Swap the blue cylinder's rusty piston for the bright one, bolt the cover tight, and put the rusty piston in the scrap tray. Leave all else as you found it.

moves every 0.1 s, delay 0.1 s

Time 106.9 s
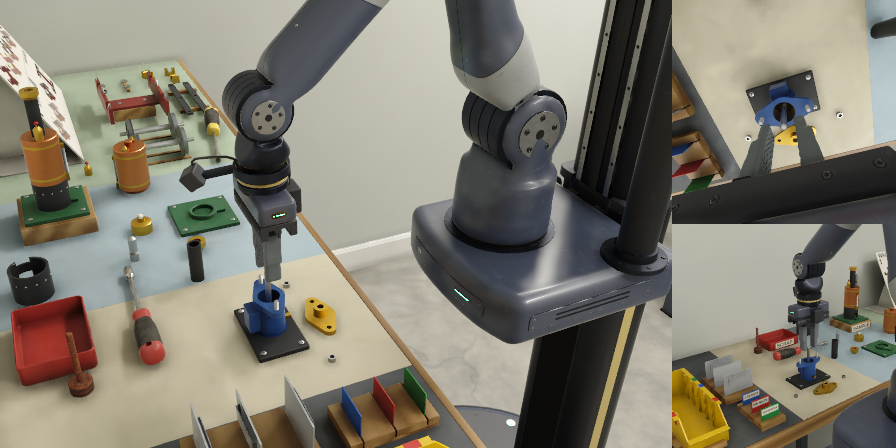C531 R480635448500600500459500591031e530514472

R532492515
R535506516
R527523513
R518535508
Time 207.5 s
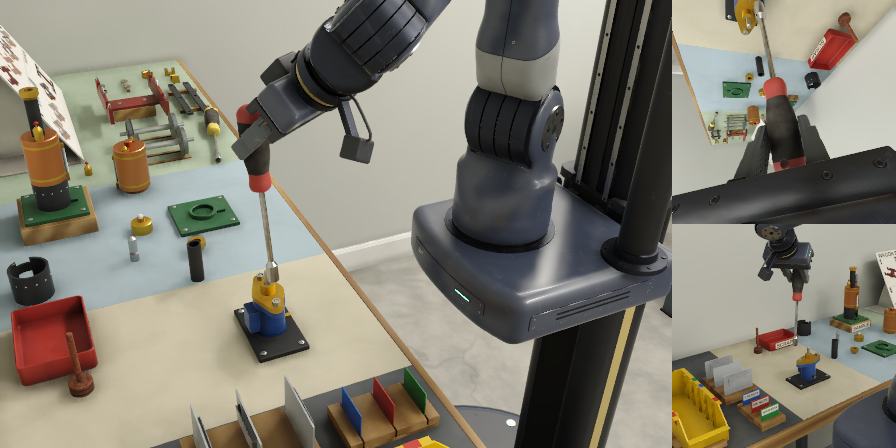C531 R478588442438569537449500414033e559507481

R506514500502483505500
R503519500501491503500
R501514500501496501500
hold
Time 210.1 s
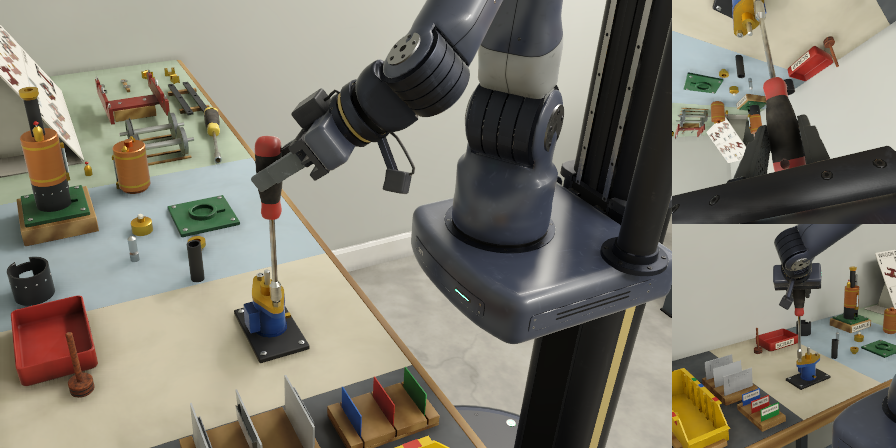C531 R481597441425562522474503403033e561507483

R500504500
R500504501
R500502501
hold
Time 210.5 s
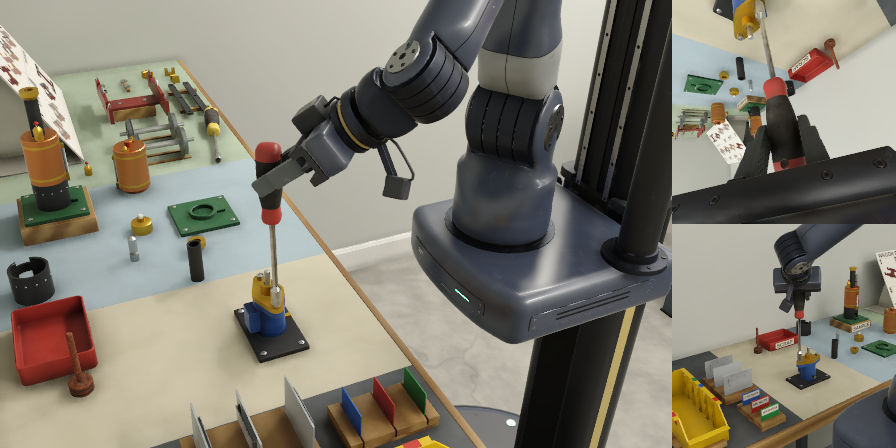C531 R481599441425562522474503404033e560507482

hold
R500500501
R500501501500501500500
R500501501500508500500
R500500501500515500500
R500500501501519500500
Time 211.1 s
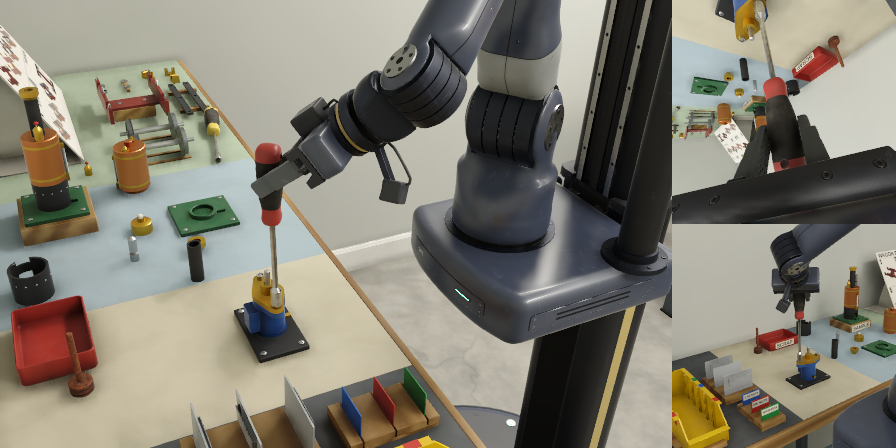C531 R481599441427562528466503406033e559507480

R500500502500520500500
R500500502500520500500
R500500502500520501500
R500499502501520501500
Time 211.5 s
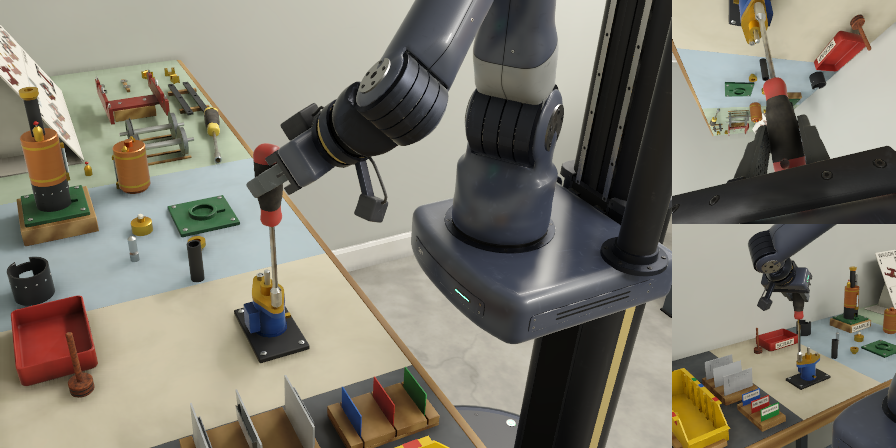C531 R481599441438563547442503419033e553509471

R500499503501520501500
R500499503501520501500
R501499502501521501500
R501499502501521501500
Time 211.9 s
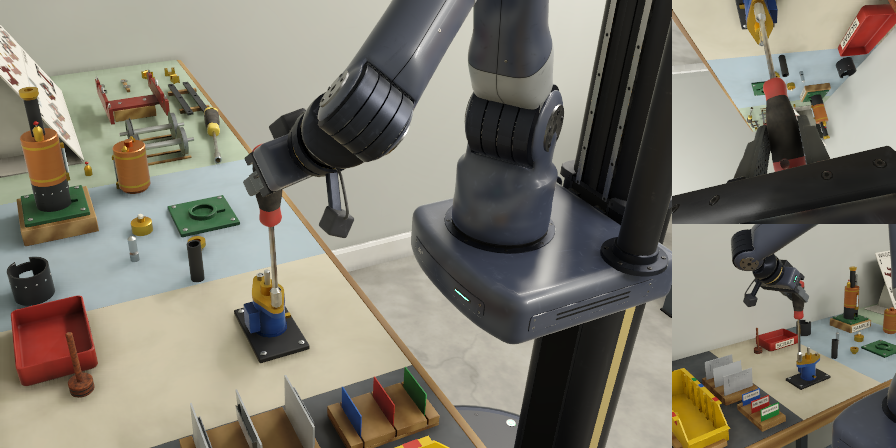C531 R481599442454563562421504438033e547512463

R501499502501520501500
R501499502501521501500
R501499503501521501500
R501499502501521501500
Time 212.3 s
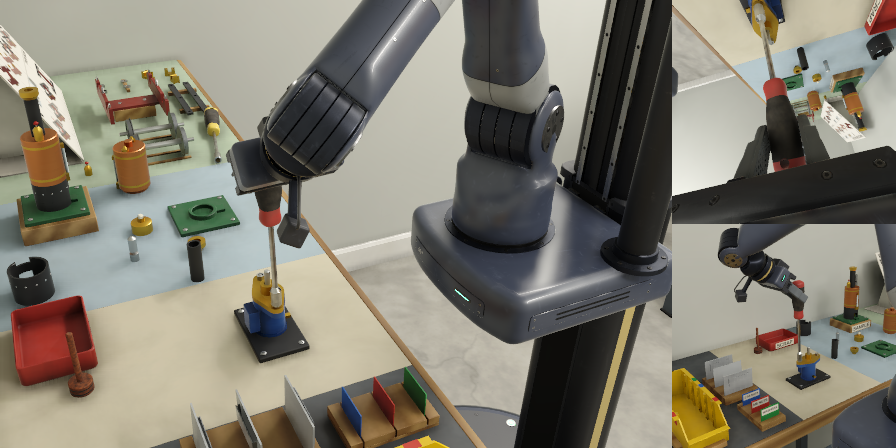C531 R481599442473563573407504463033e540515456

R501499502502521501500
R501499502502522501500
R502499502502522501500
R502499502501522500500
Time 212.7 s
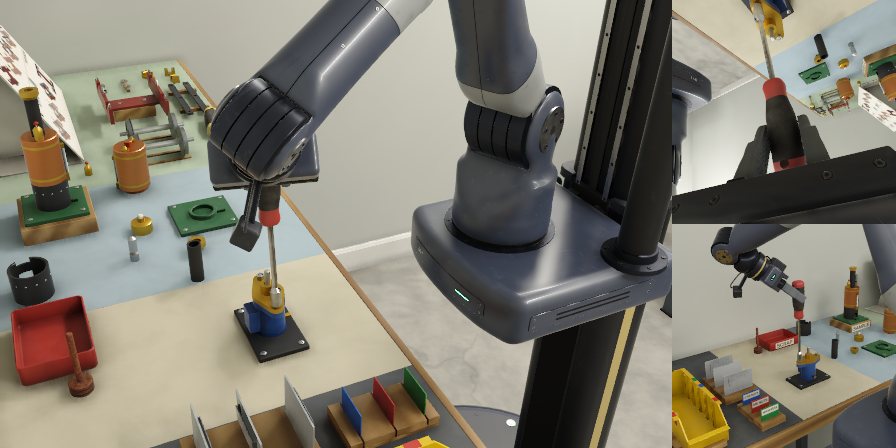C531 R481599442494563578401503490034e533519453

R502499501501521499500
R501499501501514499500
hold
R502499502501499499500
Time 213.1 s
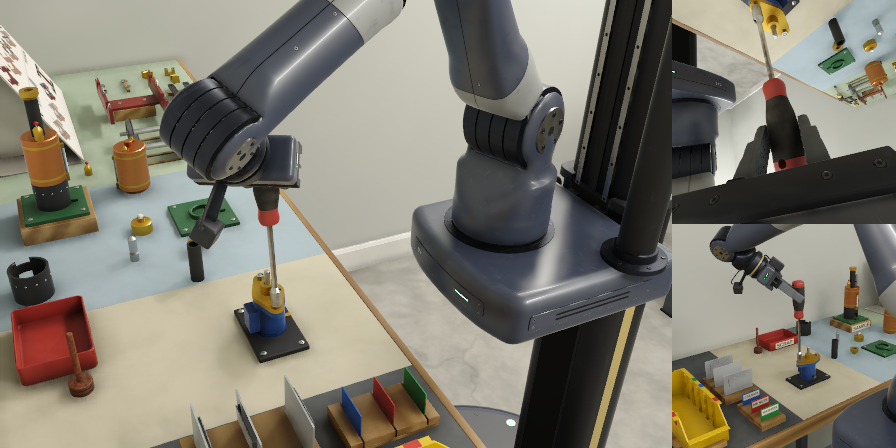C531 R481599442510563577401503511034e527522451

R501499502501494499500
R501499502501494498500
hold
R501499502501499499500
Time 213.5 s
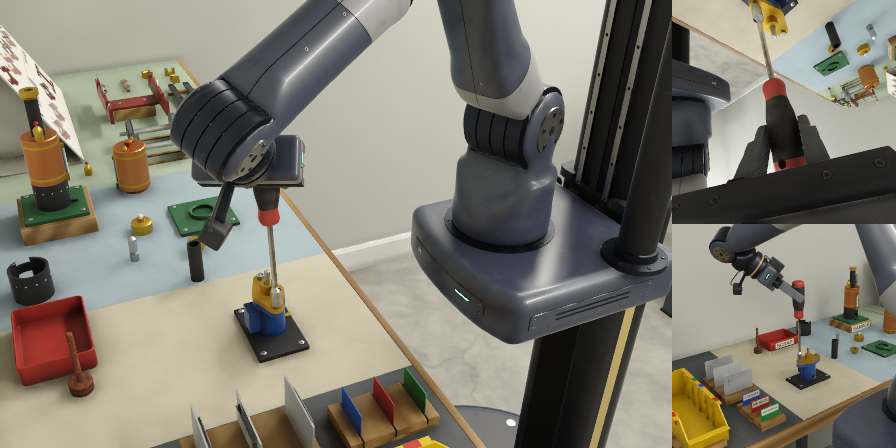C531 R481599442506562578400503505033e529522451

hold
R501498502
R501494502
R502488502501498499500
R501483502501489499500
